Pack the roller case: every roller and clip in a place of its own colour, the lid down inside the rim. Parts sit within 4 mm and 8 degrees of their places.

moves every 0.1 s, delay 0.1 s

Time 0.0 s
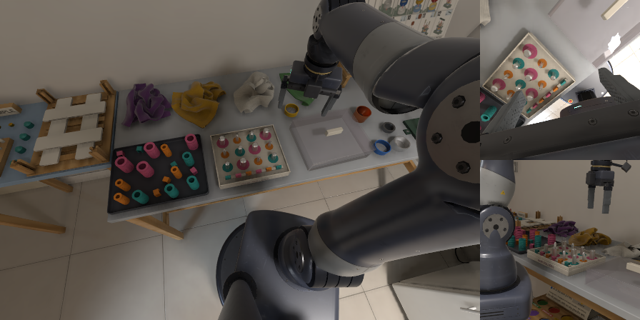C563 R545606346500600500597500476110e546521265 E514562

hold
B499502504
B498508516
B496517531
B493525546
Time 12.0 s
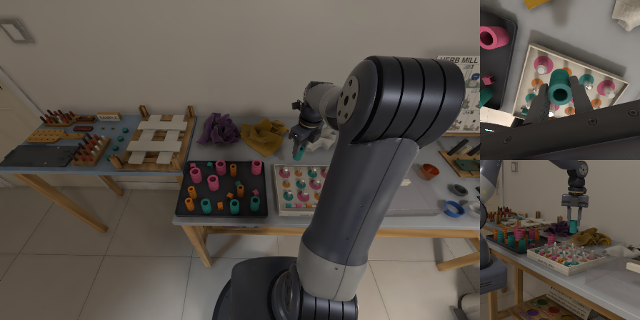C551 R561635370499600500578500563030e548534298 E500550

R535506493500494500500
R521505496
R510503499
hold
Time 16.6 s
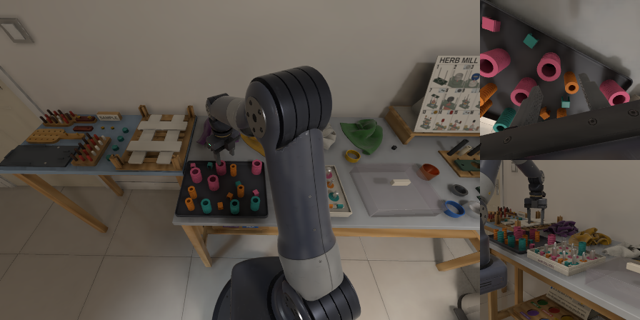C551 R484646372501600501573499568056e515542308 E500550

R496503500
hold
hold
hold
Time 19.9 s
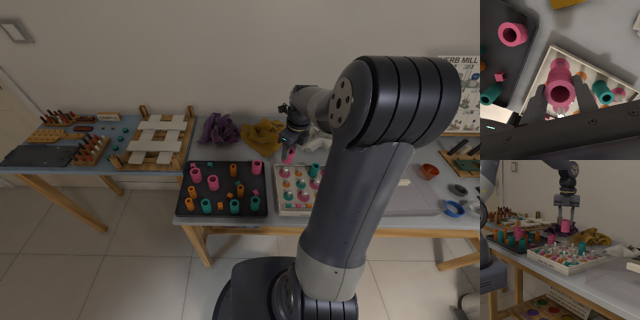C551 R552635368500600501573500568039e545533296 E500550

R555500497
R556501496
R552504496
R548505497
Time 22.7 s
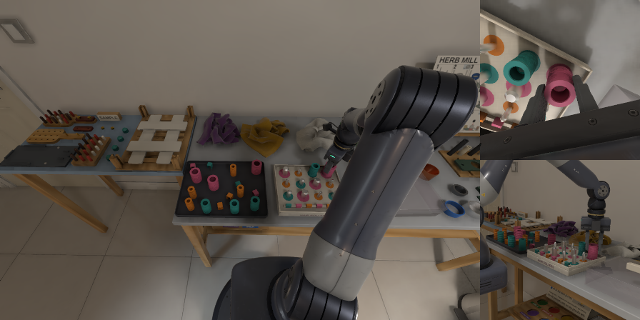C551 R589654366500600500573500568039e561541307 E500550

hold
hold
R500499499500500500510
hold
hold
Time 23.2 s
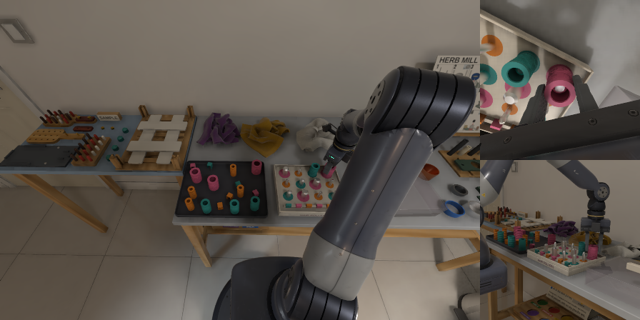C551 R589654366500600500573500568044e561541307 E500550

hold
R500495500
R500486500
R495478498500500500492
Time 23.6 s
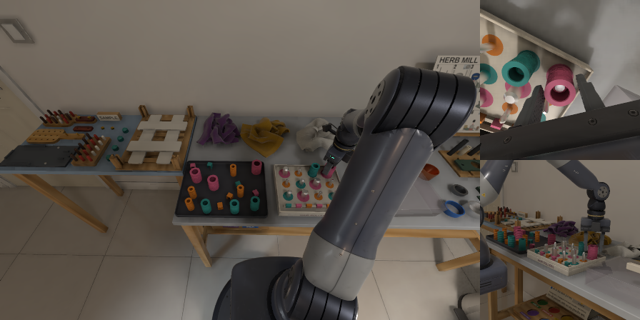C551 R589653366500600500573500568049e560540306 E500550

R487474496
R474476493
R459485489
R449493487
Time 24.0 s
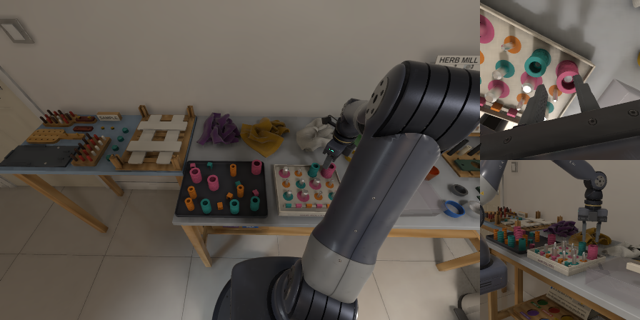C551 R581643364500600500573500568041e553535299 E500550

R446497486
R447499486
R446499486
R446500486
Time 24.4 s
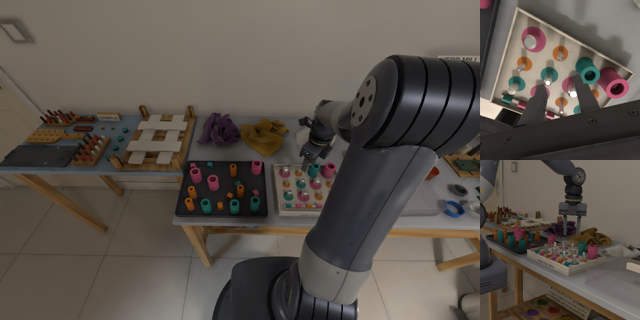C551 R557642359500600500573499568041e544531292 E500550

R448500487
R447500487
R446500486
R447501486
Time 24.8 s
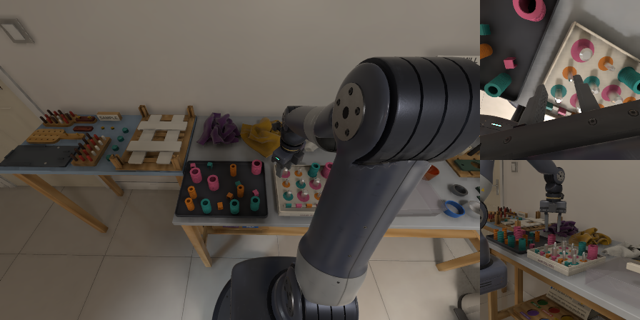C551 R534642353501600500573499568041e537529287 E500550

R447502487
R449505488
R452508488
R462510490
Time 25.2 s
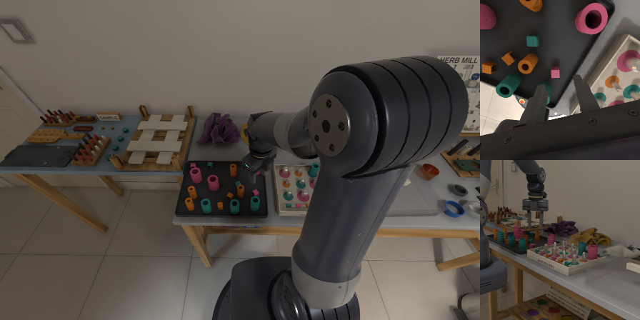C551 R512644347500600500573499568041e530529287 E500550

R476510494
R488507498
hold
hold
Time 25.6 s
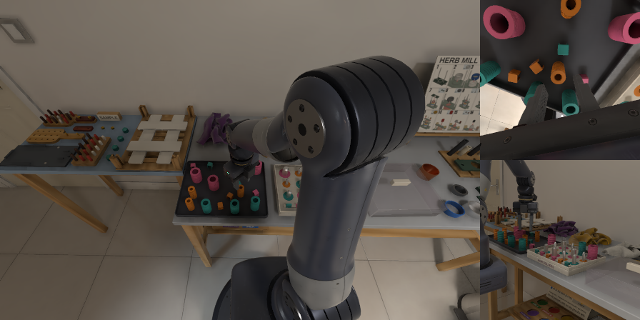C551 R502647345500600500573500568041e527530289 E500550

R501500500
hold
R501504499
R501510500
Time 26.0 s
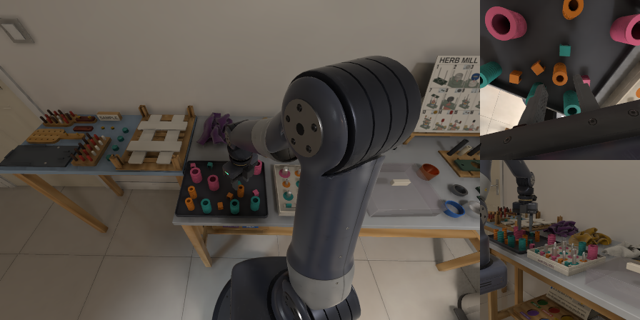C551 R502648345500600500573500568041e526530289 E500550

R501517500
R501523500
R501521500
R501515500
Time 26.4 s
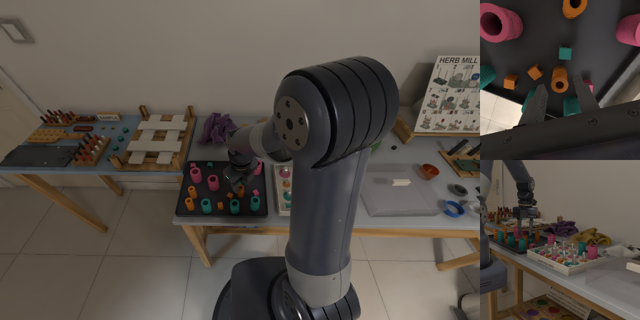C551 R502656345500600500573500568041e524533295 E500550

R501508499501500500478
R500503499
R500501500500500500500
hold
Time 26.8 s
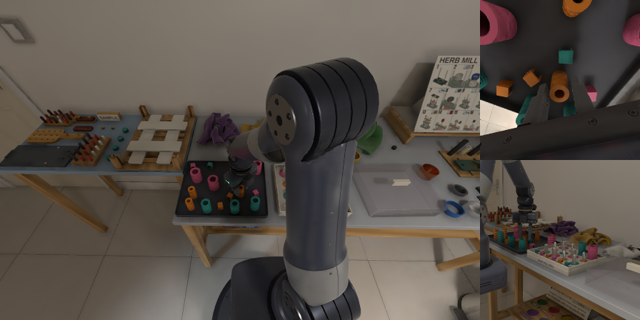C551 R502659345500600501573500568025e523534297 E500550

hold
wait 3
R501492499
R501482499
R501467500
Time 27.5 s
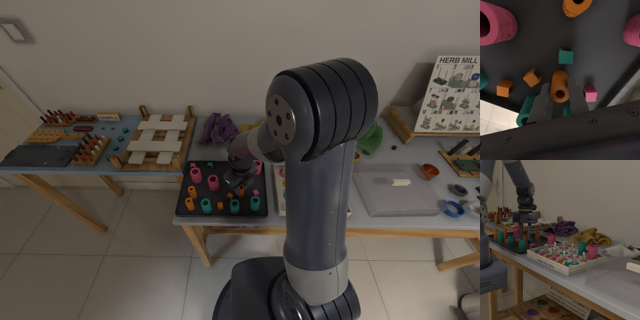C551 R502657345500600500573500568024e524533294 E500550

R502458501
R511459503
R521466507
R534477512
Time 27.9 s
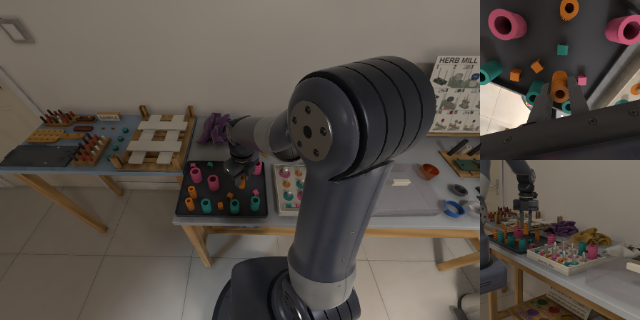C551 R505640346500600501573500568024e530528284 E500550

R543487516
R549495517
R549499517
R549500518
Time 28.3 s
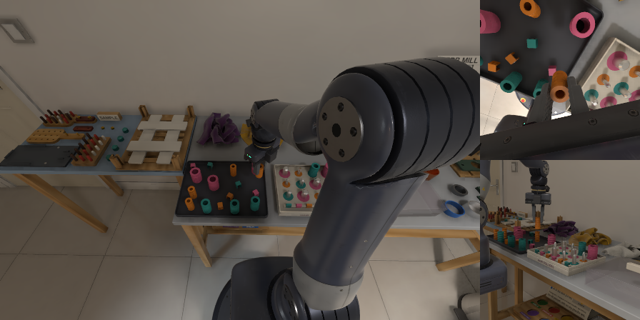C551 R523635353499600500573500568024e536528285 E500550

R549500518
R549501518
R548503517
R547504516
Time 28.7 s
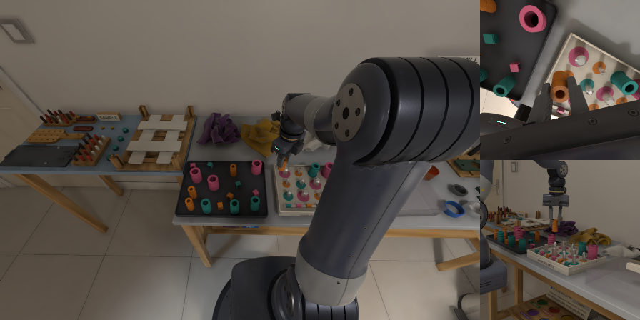C551 R544636361500600500573500568024e542530291 E500550

R541505515
R530505511
R517505506
R508503502
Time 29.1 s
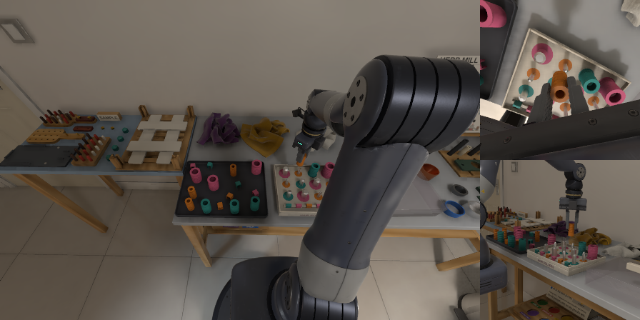C551 R560638366500600500573500568024e546533297 E500550

hold
hold
R500499500
R500501500
R500508499
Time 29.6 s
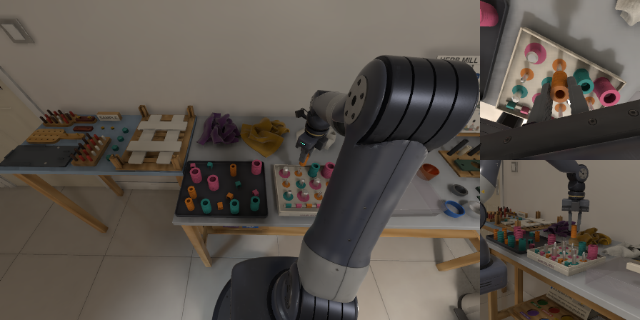C551 R561638367500600501573499568024e547533297 E500550

R499516499
R499519500
R500520499
R500519499
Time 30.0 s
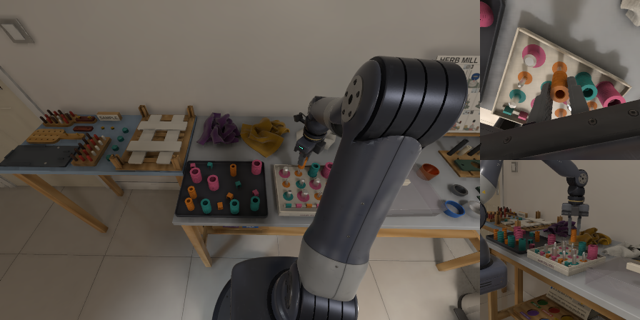C551 R561645367500600500573500568024e547535302 E500550

R500518499
R500516499
R500513499
R500507500
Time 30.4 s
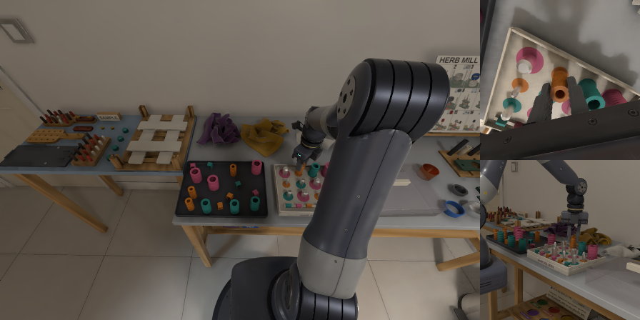C551 R561653367500600500573500568024e548538306 E500550

hold
hold
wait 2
R501499499
hold
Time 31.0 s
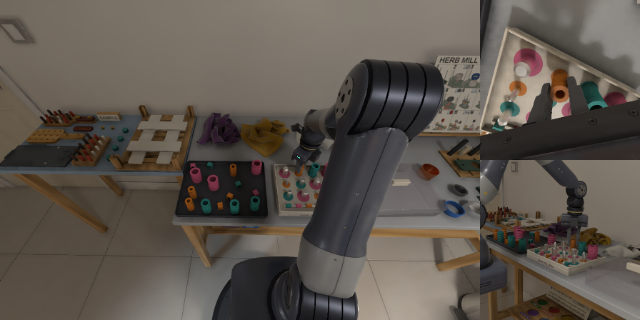C551 R561654367500600500573500568024e548538306 E500550

hold
hold
R500500500500500500510
R500500500500500500509
hold
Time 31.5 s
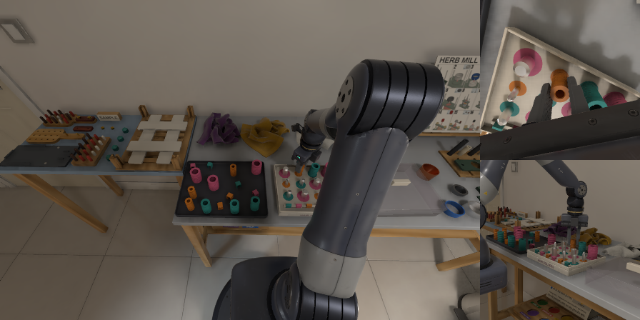C551 R561654367500600500573500568033e548538306 E500550

hold
R501495499
R501489499
R498482500500500500523
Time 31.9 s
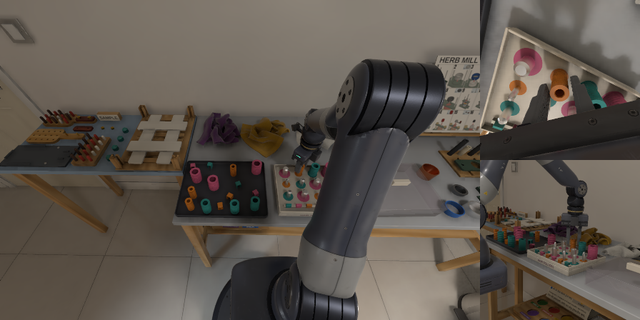C551 R561652367500600500573500568033e548537305 E500550

R495476500
R485476502
R472482504
R460489506
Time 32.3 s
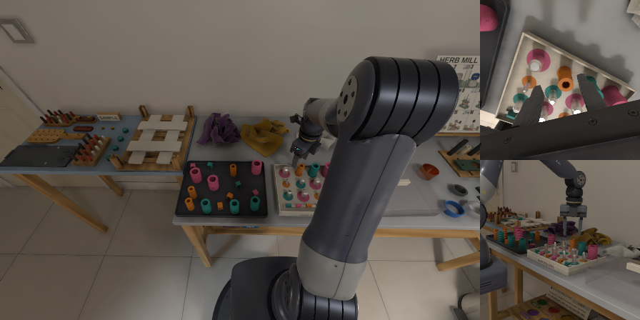C551 R554643368500600500573499568056e544534300 E500550

R454495506
R452499506
R452502507
R455506507
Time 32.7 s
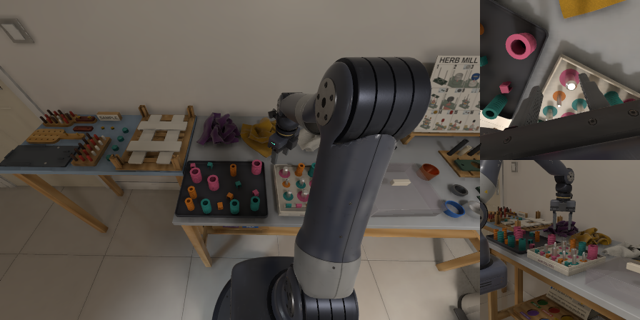C551 R533642371501600500573499568056e537535302 E500550

R460509506
R468510504
R480509502
R490507501
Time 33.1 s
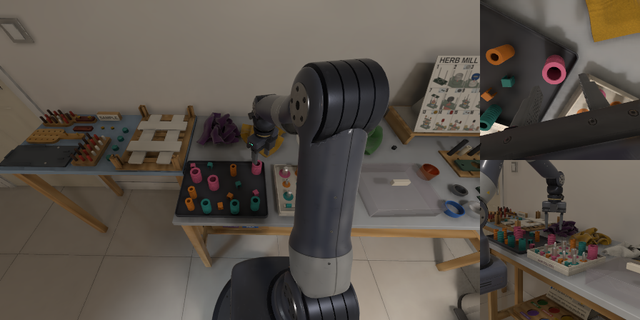C551 R519647373501600500573500568056e531538306 E500550

hold
hold
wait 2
R500506500
R500514500
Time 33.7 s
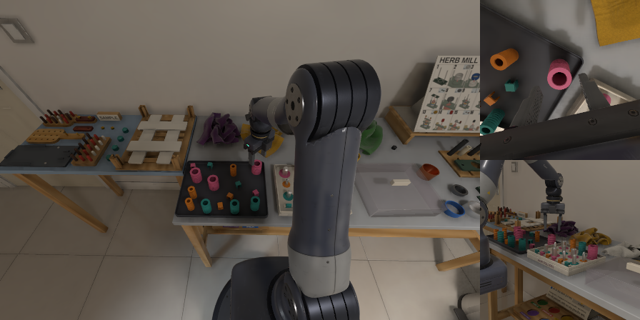C551 R518648373500600500573500568056e530538307 E500550

R501521499
R501523499
R501518499
R500511499500500500478
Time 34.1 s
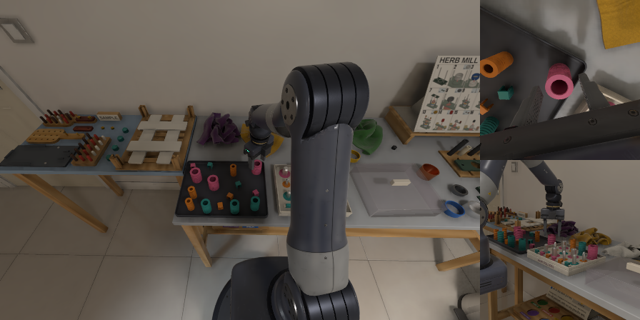C551 R519657373500600500573500568056e530542312 E500550

R500505499
R501502499
R501500499
hold
